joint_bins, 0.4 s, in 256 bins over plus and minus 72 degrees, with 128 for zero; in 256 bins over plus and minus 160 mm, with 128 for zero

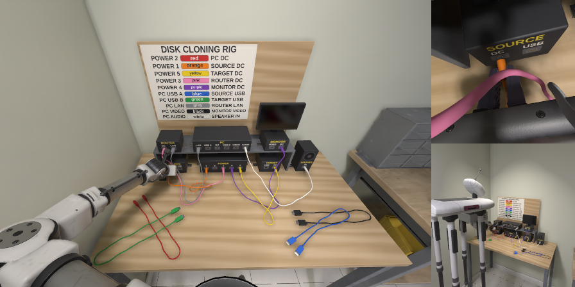R joints -85 93 111 99 -63 -35 -41, 775 338 45, 62 11 -77, 18 -98 0, 10. Torso joints 666. Base. Camera 254 14 670, 78 13 -61, 16 -99 0

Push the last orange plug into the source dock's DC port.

131 128 129 125 126 129 129 1 129 128 128 128
